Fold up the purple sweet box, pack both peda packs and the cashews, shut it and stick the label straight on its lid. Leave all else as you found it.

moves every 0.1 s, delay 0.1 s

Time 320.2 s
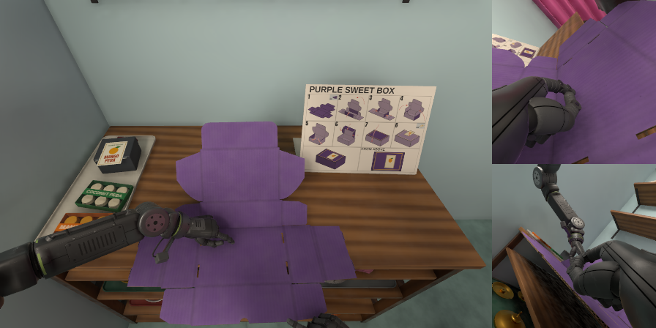C546 R527660269436567538442426534000t528566580i518590604m504533554r492531550l482532546e582607188 L477656321517599504404517479000t527434579i524408602m505466554r492469550l482469546e394593271

R459543493 L500503500
R465544498 L500504500
R478531501
R489515500
hold
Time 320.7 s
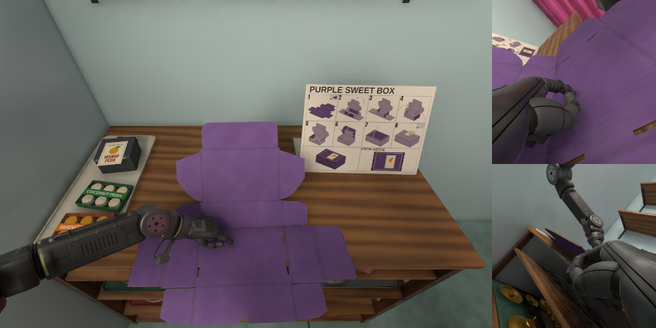C546 R512676267435565539444424533000t528566580i518590604m504533554r492531550l482532546e570615192 L477657321517598504404517479000t527434579i524407602m505466554r492469550l482469546e395594271

Li500499499
hold
Li499500500
Li500501500
R502499499
hold
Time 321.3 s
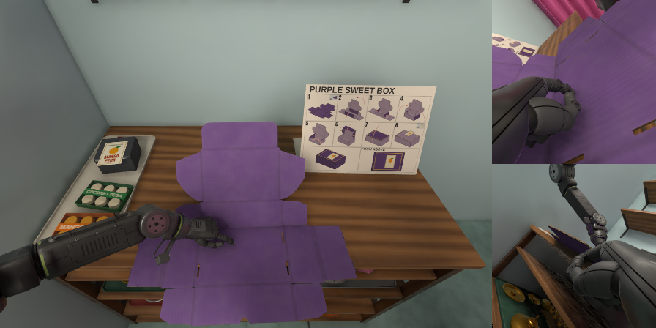C546 R512676267435566538443425533000t528566580i518590604m504533554r492531550l482532546e570615192 L477657321517599504404517479000t527434579i524408602m505466554r492469550l482469546e394594271

R502500499
hold
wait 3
L500502499
L500505499
L501508499
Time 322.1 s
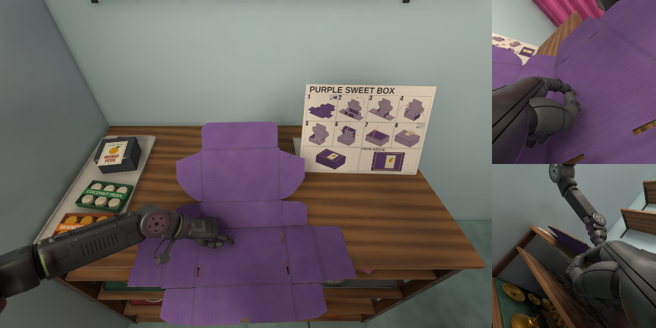C546 R512676267435566538443425533000t528566580i518590604m504533554r492531550l482532546e570615192 L477658321517598504404517479000t527434579i524407601m505466554r492469550l482469546e395594271

L501508499
L501509499
L501509499
Li499505503
L502508499
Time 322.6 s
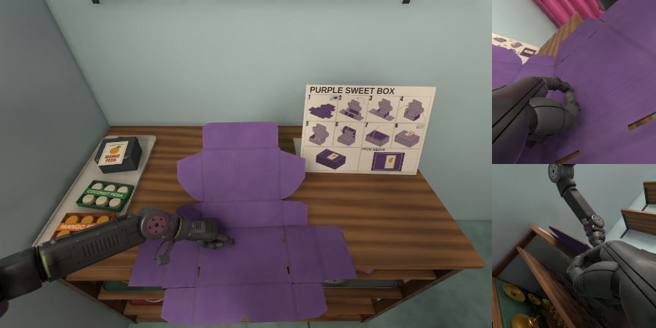C546 R512676267435566538443425533000t528566580i518590604m504533554r492531550l482532546e570615193 L477659322519598504404520479000t527434579i525403599m505466554r492469550l482469546e395595271

hold
Li500507503
Li500507503
Li500508504
Li500509504
R501499503 L501508500
R501498515e505505509 L501509500i500510504
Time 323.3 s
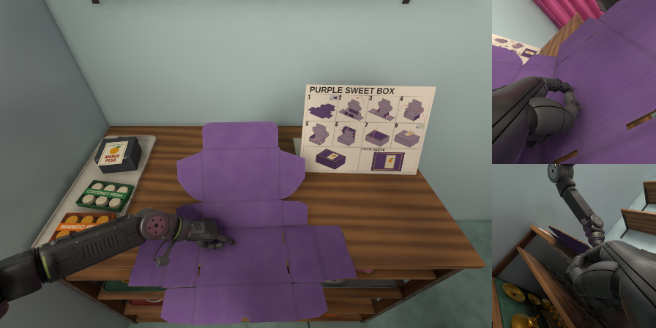C546 R512676267435566538443425533000t528566580i518590604m504533554r492531550l482532546e570615193 L477659322520598505404521479000t527434579i524402600m505466554r492469550l482469546e395595271

R500495526e507508516 L501510500i500511504
R500487528500498499500 L502510500i499512505
R501477522499496498500 L502511500i499513505
R503466513498492497500 Li499514505
R503458510497490496500 Li499515506
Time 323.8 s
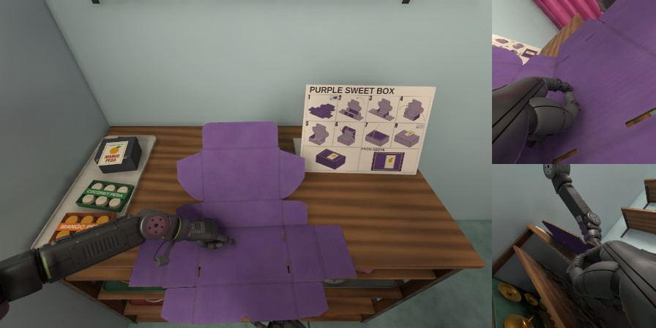C546 R512671275435567536441426532000t528566580i518590604m504533554r492531550l482532546e577617198 L477660322521598505405521479000t527434579i525401599m505466554r492469550l482469546e396596270

R503455513497488495500 Li499516506
R502456519497488494500e549490533 L501511499i499517506
R502459527498490493500e547492544 L501512499499501505500i500518506
R502463533497492491500e542493552 Li501519506
R502469538496495489500e534493557 Li501520506
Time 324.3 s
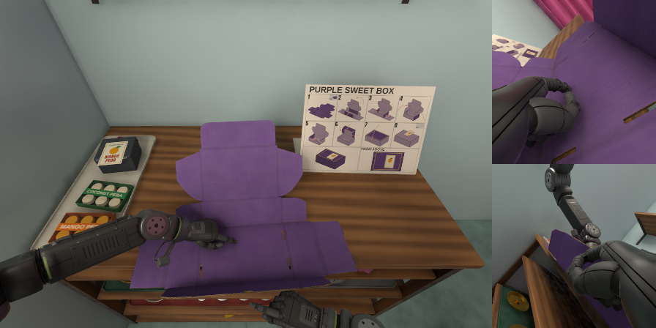C546 R513651284437575522429434524000t528566580i518590604m504533554r492531550l482532546e596612212 L477660322521598505405522479000t527434579i523401599m505466554r492469550l482469546e395596270

R501477543496497487500 L500511499i501523507
R501489547496499487500 Li501525507
R501502548496500489500 Li501526507
R501514546497500491500 L499512498i501527507
R501521540497500492500 Li501528507
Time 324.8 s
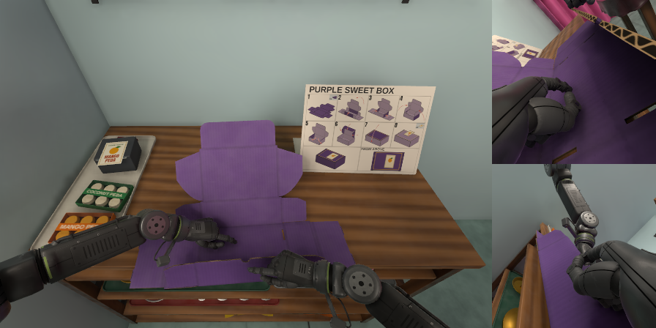C546 R513647300450585516419447526000t528566580i518590604m504533554r492531550l482532545e600613235 L477660322522598505405522479000t527434579i524402599m505466554r492469550l482469546e395596270

R500516526 Li500529507
hold
Ri499502499 Li501530507
R500502501499501500500i497502499 Li501531507
R501494484500501504500i496503498 Li502532507
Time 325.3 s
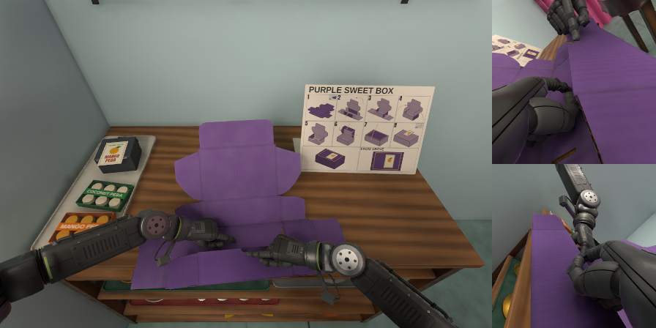C546 R513651308454588515416452526000t528566580i519591604m504533554r491531549l482532546e597615240 L477660323522597505405522478000t527434579i522402599m505466554r492469550l482469546e395596271

R501486465501500508500i496505498 L499513498i502533507
R500488449503500512500i496505497 Li501534507
R501497442503499513500i500502499 Li500535507
R505514445503500512500i502498501
R511527452502500509500i503497502 L498512496
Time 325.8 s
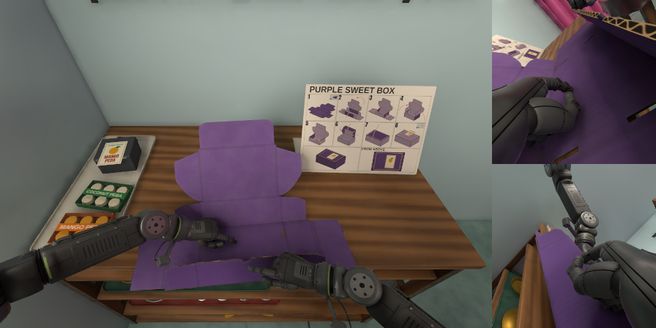C546 R513648291443580518423440524000t528566580i515595601m504533554r492531549l482532546e601611221 L477660323522597505405523478000t527434579i525403600m505466554r492469550l482469546e395596270

R520534463 Li500533506
R530533474i501498501
R543524489500499501500
R554514501500498501500
R560506509501498501500
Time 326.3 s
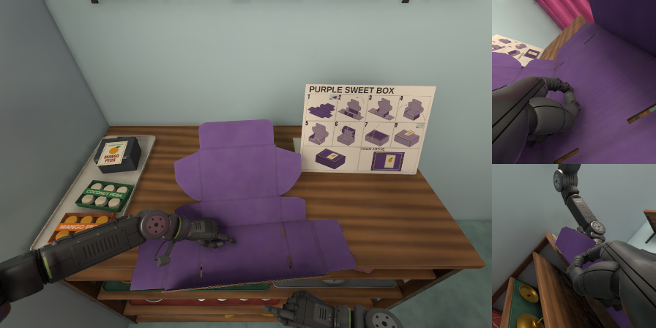C546 R525660279438576519427435523000t528566580i518592603m504533554r492531549l482532546e599609209 L477659323522597505405523478000t527434579i525403600m505466554r492469550l482469546e395596270

R562504512501498501500 Li500533506
R563504513500498502500e515492512 Li500534506
R558503512e514493515
R540501509500499501500
R520501504
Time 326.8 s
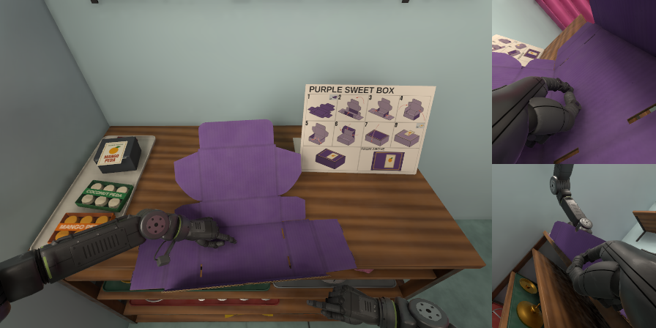C546 R551661284435574518429433521000t528566580i518591603m504533554r492531549l482532546e604605213 L477659323522597505405523478000t527434579i525404600m505466554r492469550l482469546e395596270

R506500501 Li499534505
hold
hold
hold
hold
R498500500
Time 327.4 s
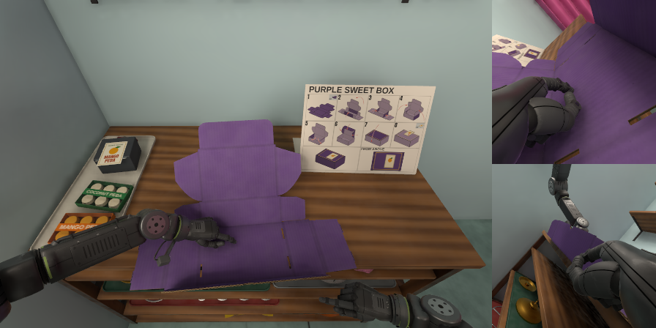C546 R554662284435574518429433520000t528566580i518591603m504533554r492531549l482532546e604605213 L477659323522597505405523478000t527434579i525404600m505466554r492469550l482469546e395596270

hold
Li500533505
hold
R499500500
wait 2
R500498510500499500500
R501494525500497500500
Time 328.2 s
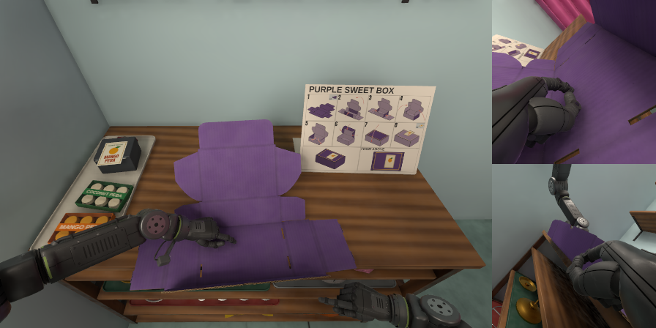C546 R554661286435574517428433520000t528566580i518591603m504533554r492531549l482532546e604606214 L477659323522597505405523478000t527434579i525404600m505466554r492469550l482469546e395596270

R502490539500497499500 Li500532505
R501487545500498498500 L497512496
R495485544499501495500e505501531
R487482540498504492500e508496526
R478481533497504487500i500501500 Li499532506
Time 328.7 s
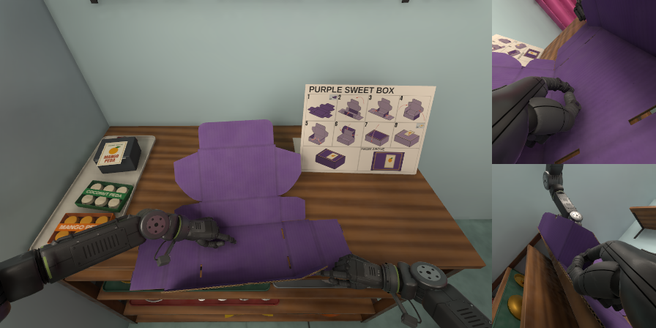C546 R553657302439577515425437520000t528566580i519591604m504533554r492531549l482532546e605608227 L477659322522597505405523478000t527434579i525404600m505466554r492469550l482469546e395596270

R471481525496502484500i499502499
R467482516496498481500i498503499
R466484507496495481500i498505498
R466487500496492481500i498506497
R468490496496491481500i500506497
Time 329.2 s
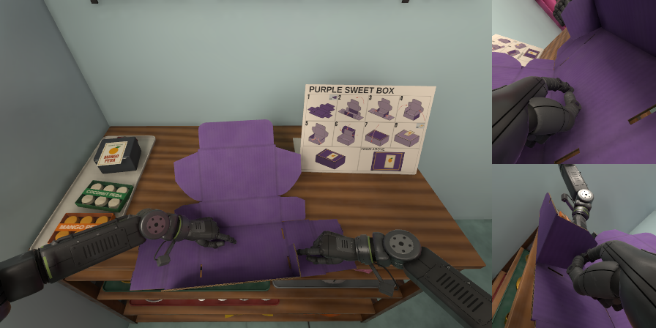C546 R540650309461592508410460520000t528566580i516593603m504533554r492531549l482532546e611602240 L477659322522597505405522478000t527434579i525404600m505466554r492469550l482469546e395596270

R472493493497489482500i502504498
R477496490499487483500i504505498
R481498488499485484500i505505498
R483499487499484485500i505504498
R487499490499487488500i503499500
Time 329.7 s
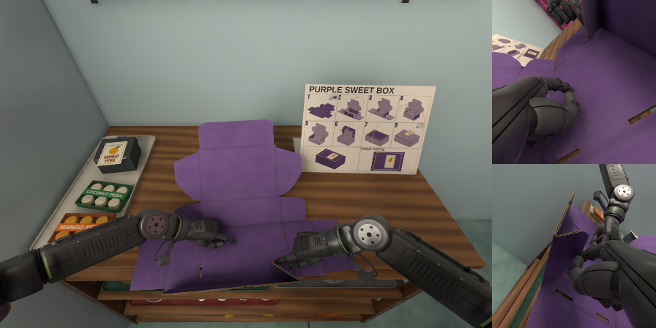C546 R531649305485599501401485502000t528566580i520597601m504533554r492531549l482532546e608602251 L477659322522597505405522478000t527434579i525404600m505466554r492469550l482469546e395596270

R492499494500492493500i502497501
hold
R499500499
R504500502500503503500 Li499533506
R509500507500509508500 L498512496
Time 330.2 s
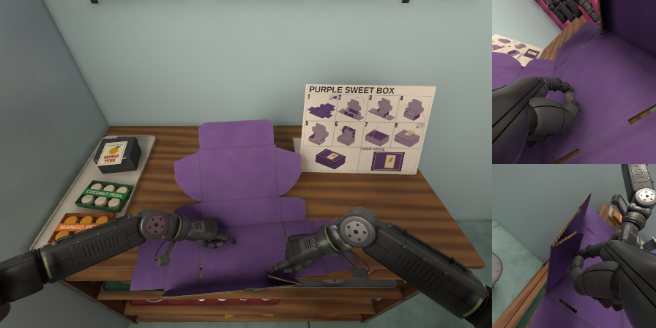C546 R530649304489599500401489497000t528566580i522594602m504533554r492531549l482532546e607603254 L477659322522597505405522478000t527434579i525404600m505466554r492469550l482469546e395596270

R514500510500514513500
R516500511501516515500i501499501
R520502511502515517500 Li499534505
R524504510503514518500i502498500
R529508507503512519500
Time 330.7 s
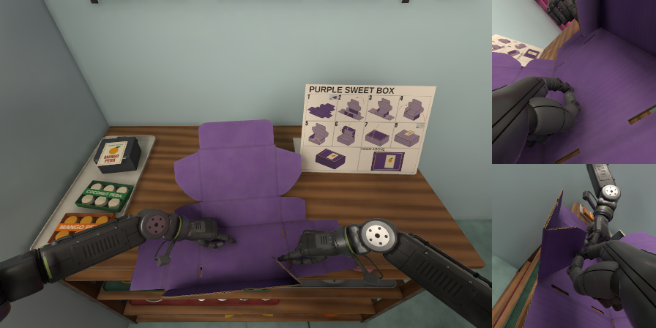C546 R537649309466594506408466517000t528566580i523592603m504533554r492531549l482532546e611601244 L477659322522597505405523478000t527434579i525405600m505466554r492469550l482469546e395596270

R532511502504510520500 Li499533505
R534512503505508517500
R534510507504507513500
R532506521502505504500 Li499532505
R530501537498502495500 L497513496
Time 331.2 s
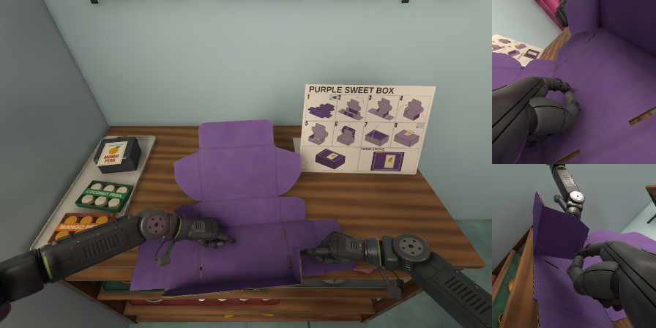C546 R550653312450585515418447524000t528566580i524592602m504533554r492531549l482532546e609604235 L477659323522597505405523478000t527434579i524405600m505466554r492469550l482469546e395596270

R528496551496501487500e502492545
R528494557495500484500e500489553
R525493559496500484500
R521494559496500486500
R513497560 Li500531506
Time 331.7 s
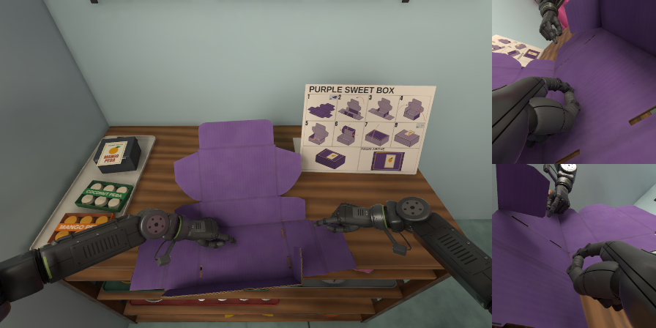C546 R563651338468594509410467527000t528566580i524592602m504533554r492531549l482532546e607601257 L477659322522597505405523478000t527434579i524405600m505466554r492469550l482469546e395596270

R504501562 L497512496
R486509551501501500500
R466519534502501503500 Li500532506
R463520516503501504500 Li499532506
R475513505502500503500
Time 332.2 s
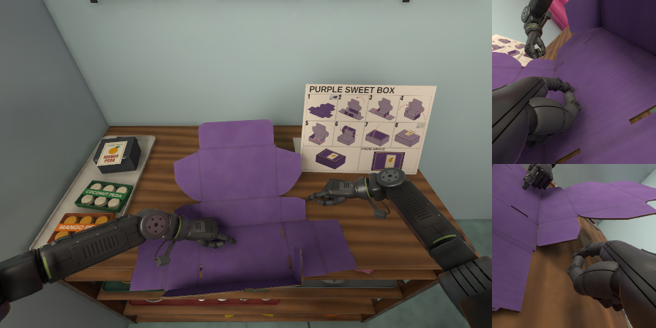C546 R555656355466594510411465527000t528566580i524592602m504533554r492531549l482532546e592603276 L477659322522597505405522478000t527434579i525404600m505466554r492469550l482469546e395596269

R489506500
Li499533506
R499500500
hold
R499497490 Li499533505
R497493475
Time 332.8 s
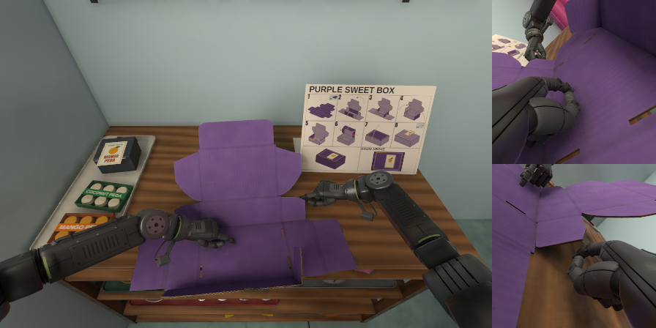C546 R554657355465593510411464527000t528566580i524592602m504533554r492531549l482532546e591604276 L477659322522597505405522478000t527434579i525404600m505466554r492469550l482469546e395596270

R496488462501500501500e530503461
R495482457501500503500e533500458
R490481457501501503500e530496459
R482481459500503501500
R473483465498504497500
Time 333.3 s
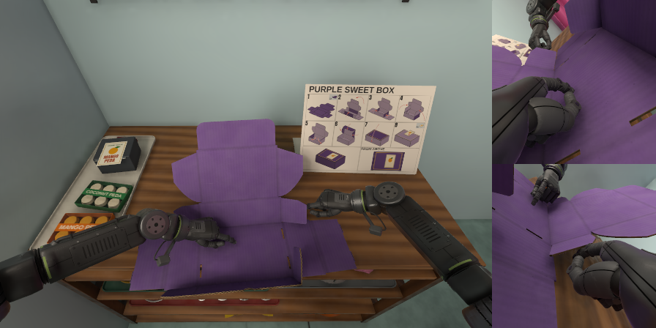C546 R551651340464593512412462528000t528566580i524592602m504533554r492531549l482532546e604604258 L477659322522597505405522478000t527434579i525405601m505466554r492469550l482469546e395596270

R464485472496505492500
R457488481495506488500
R452491491494508485500i501501500
R456496498494512486500 Li499532505
R464501503494517490500
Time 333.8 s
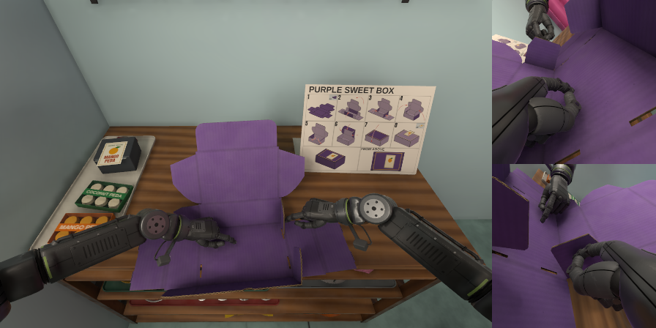C546 R536647330480598508410479538000t528566580i524591603m504533554r492531549l482532546e605602259 L477659322522597505405522478000t527434579i525405601m505466554r492469550l482469546e395596270

R472506505496520493500
R476508506496521494500
R482507505498517495500
R490504503499511497500
hold
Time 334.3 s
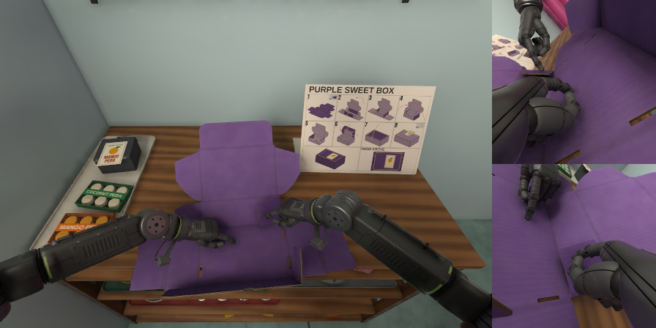C546 R525649332493600506422491562000t528566580i524591603m504533554r492531549l482532546e597608262 L477659322522597505405522478000t527434579i525405600m505466554r492469550l482469546e395596270

hold
R504498498500495501500
R511495496502488503500
R518493495503482505500
R521491494504479506500i501499500 Li499532506
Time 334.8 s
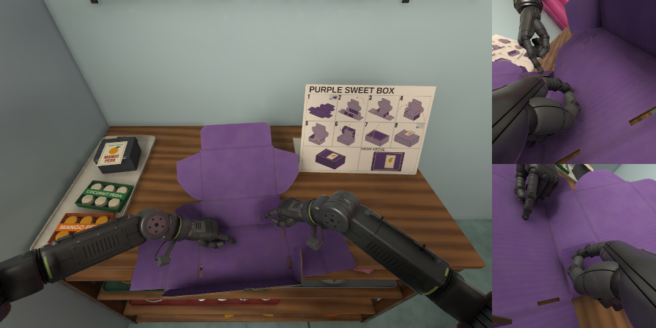C546 R528648331490599507417488555000t528566580i524592602m504533554r492531549l482532546e601605261 L477659322522597505405523478000t527434579i525405600m505466554r492469550l482469546e395596270

R527493495504481509500
R536497496506484513500
R546500502506489515500
R552502509506491516500
R546494511504493513500 Li499533505
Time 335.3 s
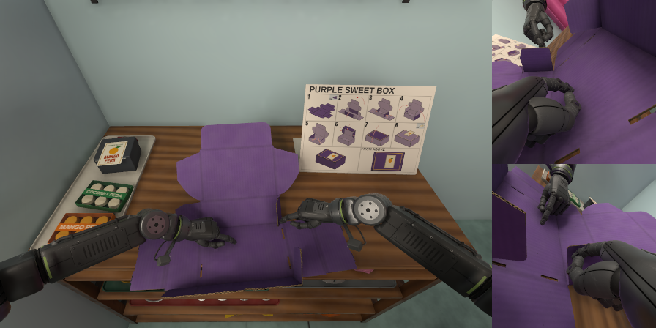C546 R541646330473596510411471535000t528566580i525591602m504533554r492531549l482532546e610599256 L477659322522597505405522478000t527434579i525404600m505466554r492469550l482469546e395596270

R533481505501493509500 Li499534505
R512473498498492507500
R492473493494488508500
R477478492492484509500
R470481491491482510500
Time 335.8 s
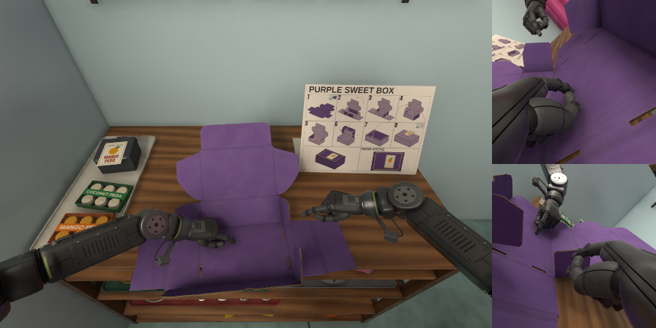C546 R549638331458591504412458523000t528566580i525591602m504533554r492531549l482532546e609598258 L477659322522597505405522478000t527434579i524405601m505466554r492469550l482469546e395596270

R468482491490482511500
R469481491490482511500e483503526
R475485493492486509500e488499523
R486491496
hold
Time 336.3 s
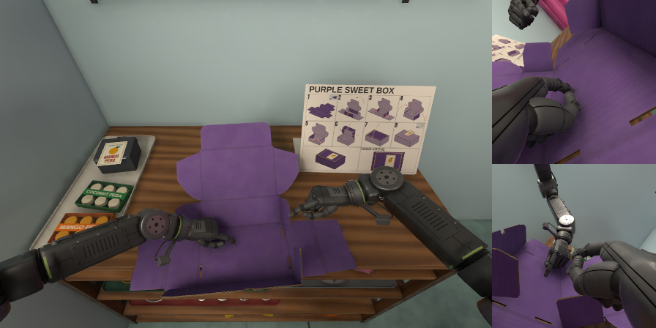C546 R537630327447583481415447507000t528566580i525591602m504533554r492531549l482532546e603599267 L477659322522597505405523478000t527434579i525405601m505466554r492469550l482469546e395596270

R499499499500499500500
hold
hold
Rt501501500i500502499m500500501
Rt509505498i500511495m500499515r500498507l500500501
Rt516511494i499521487m500521545r499506533l500499516
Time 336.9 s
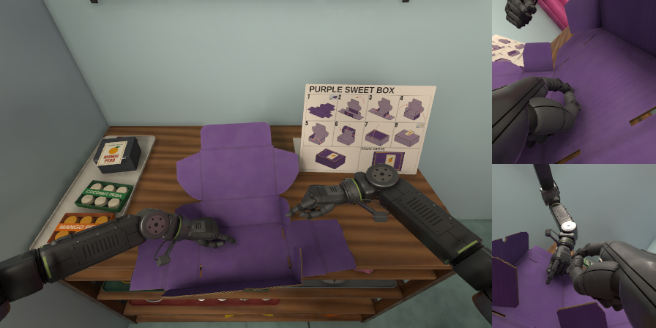C546 R536630326447582479416447506000t530567580i525594601m504533557r492531551l482532546e603599268 L477659322522597505405523478000t527434579i525405601m505466554r492469550l482469546e395596270

Rt517516488i497523484m499568547r495543551l493518538 Li498533505
Rt511518483i497516487m499596515r494584532l486556535
Rt503514485r495581506l482569513
Rt501507492i499506494r498554482l489553492
Rt499502498i500504496r499519485l498522488
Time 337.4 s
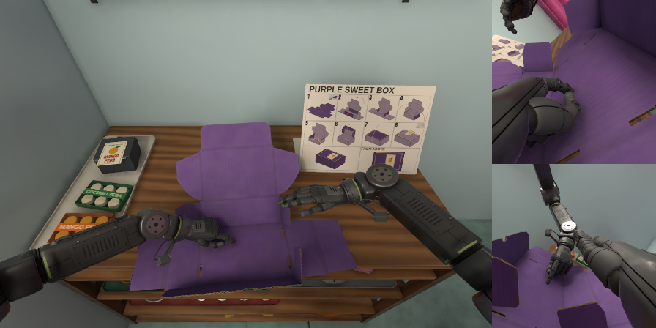C546 R536630326447582479416447506022t547587562i522618584m503626588r486614590l465594580e603599268 L477659322522597505405522478000t527434579i524405601m505466554r492469550l482469546e395596270

Rt499499502m500503497r499507492l502507494
R492505502496501501500t499500501r500504495l501505495e495500506
R483514505489501502500r500503497e487503514
R475521508484502504500e479505522
R471525509481502504500r500502497e473506525
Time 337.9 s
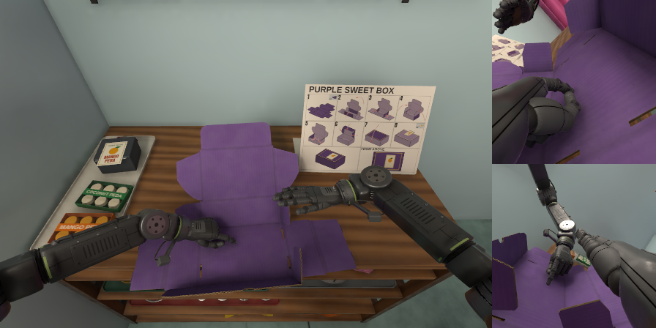C546 R530635328444577470417445515025t547587563i522621582m503629585r485622583l467603572e599600272 L477659322522597505405522478000t527434579i524405601m505466554r492469550l482469546e395596270

R476524508485502503500t501500500r500502497e474507520
R485521504491501501500r500501499e480507512 Li499534505
R494519501r500499500e487507506
R498517500499500500500r500499501e491505503
R499513500t499500500r500499501
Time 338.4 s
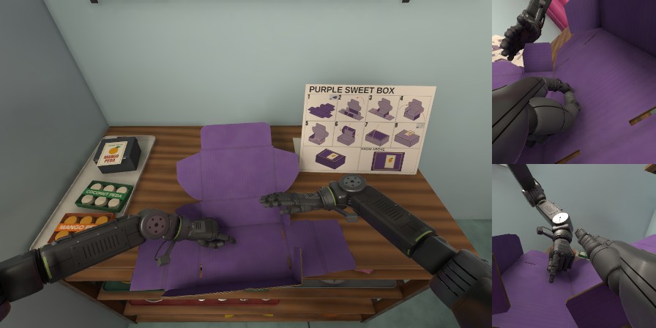C546 R526643329442572462419446522025t548587563i522621582m503629585r485621582l467603572e591603277 L477659322522597505405523478000t527434579i524405601m505466554r492469550l482469546e395596270

R499507500
hold
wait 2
R499503499
R499506499
R500507495
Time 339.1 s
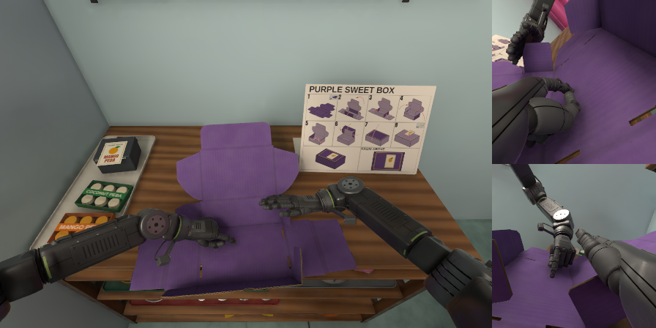C546 R525645330442572462419446521025t547587563i522621582m503629585r485622582l467603571e590603278 L477659322522597505405523478000t527434579i524405601m505466554r492469550l482469546e395596270

R500506489
R501506483l500499501
R501507480
R501508480
R501510480
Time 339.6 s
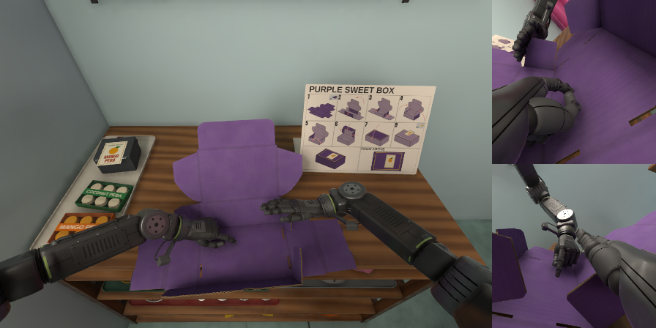C546 R526646325442573464419445521025t547587563i522621582m503629585r485622582l467604570e594604273 L477659323522597505405522478000t527434579i524405601m505466554r492469550l482469546e395596270

R500510480
R500509480l498498503
R500510480 Li500534505
R501512481
R501513482l497496505
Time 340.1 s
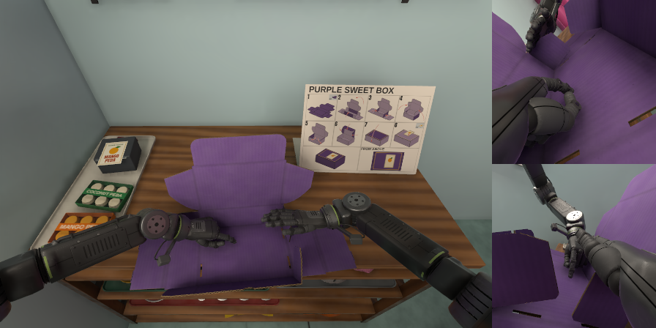C546 R527648318442573465419445520025t547587563i522621582m503629585r485622582l468606568e598605267 L477659323522597505405522478000t527434579i524405601m505466554r492469550l482469546e395596271

R500512483l497495506
R500511486l496495506
R500511490l497493508 Ll500499499
hold
Rl497492509
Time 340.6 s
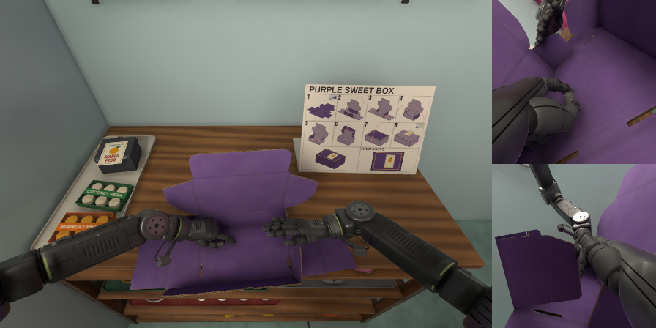C546 R527649313442574466419445519025t547587563i522621582m503629585r485622582l467606568e600605264 L477659323522597506405523478000t527434579i523405601m505466554r492469550l482469546e395596271

R499510496l497492508 Li501534505
Rl498492509
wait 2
Rl498494507 Li502534505l500500501
Rl499493507
Rl499492508
hold
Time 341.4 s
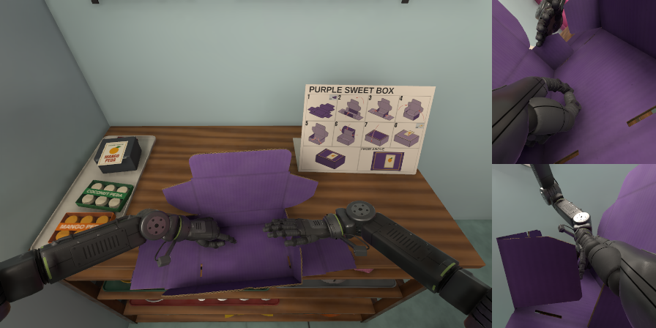C546 R527648313442574466419444518025t547587563i522621582m503629585r485622582l466603571e600605264 L478659323522597506405523478000t527434579i524405601m505466554r492469550l482468546e395596271

Ll500501500e505507499
R500511495 Le509517490
Le513527483
R500510496 Le517532479
Li502534505l501500500e521533477
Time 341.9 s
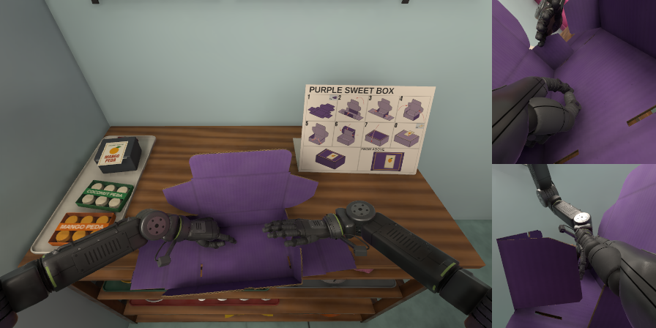C546 R527648313442574466419445518025t547587563i522621582m503629585r485622582l467602574e601605264 L478659323522597506405523478000t527434579i524405601m505466554r492469550l482469546e398603265

Rl498495504 Le525533477
Li502534505e530533477
Rl498495503 Le534533477
Rl498495503 Le538531479
Rl498496502 Ll500499500e533524484
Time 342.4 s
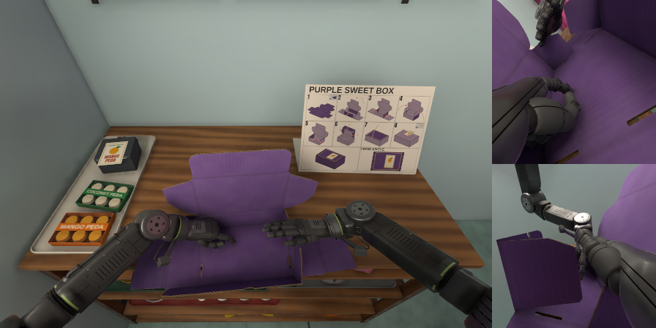C546 R527648313442574466419445518025t547587563i522621582m503629585r485622582l467601574e601605264 L477659323522597506405523478000t527434579i524405601m505466554r492469550l482469546e410617254

Rl498497501
Rl498498500 Ll499499499
Rl498498500 Li502535505
Rl497499499
Rl497499499 Ll500501500
Rl497499499 L498510497i502535505
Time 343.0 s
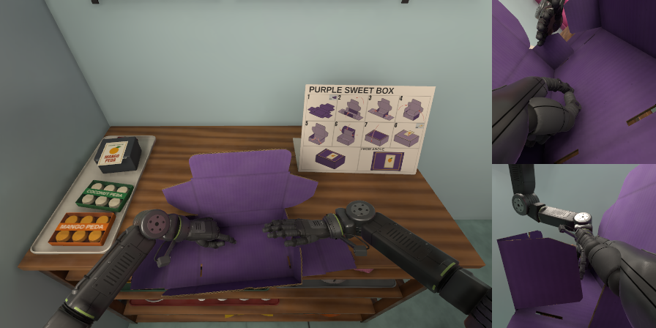C546 R527648313442574465419445518025t547587563i522621582m503629585r485622582l466604570e600605264 L477659323522597506405523478000t527434579i524405601m505466554r492469550l481468545e414620251

Rl497499499 L497497497
Rl497499499 L494484496498502505500
Rl497499500 L480481494499499504500i500531503
Rl497499499 L463484493500494501500i497522500
Rl497499499 L450487492500491499500i499495500
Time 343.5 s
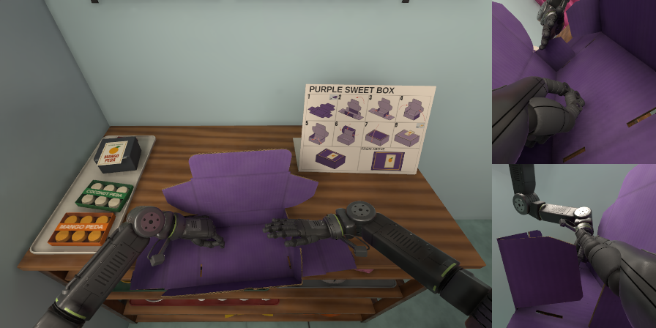C546 R527648312442574465419445519025t547587563i522621582m503629585r485622582l466607566e601605263 L469653320519598506406520474000t528437581i528433605m505466554r492469550l481469545e409618248

Rl497498500 L443489491501489497500i498483499
Rl497498500 L440491492501489497500i497481498e472484467
R499510497l497498501 L440494495501490496500
Rl497498501 L439497500501491496500i497490497
Rl497497501 L440500506501493496500i498493498
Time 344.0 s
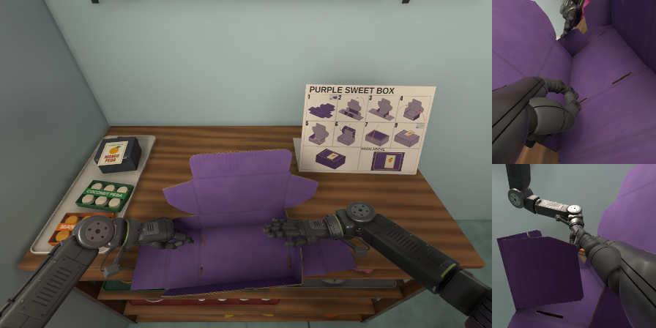C546 R527649313442574466419445519025t547587563i522621582m503629585r485622582l466608565e601605264 L444650318524596511412526460000t528435579i525412603m505466554r492469550l481469545e397612236

Rl497497502 L446502515501494497500
R500509497l497497502 L455503525501496497500
R500508498l498495505 L469504539502497498500i500499500
R499509498l498495506 L485504548502498498500
R499509498l498495507 L511504542502499497500
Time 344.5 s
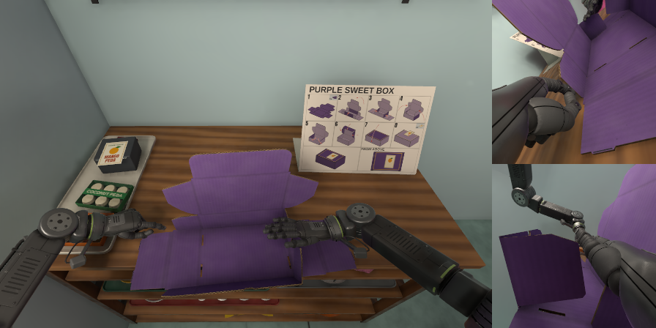C546 R528649312442573465419445519025t547587563i522621582m503629585r485622582l466606565e601605264 L429651330528595514415531457000t528435579i524408602m505466554r492469550l481469545e397610243

R499510498l498495507 L531502528503500496500
L531501514503500496500
R499510497l498494508
Rl498494508 L506501502
hold
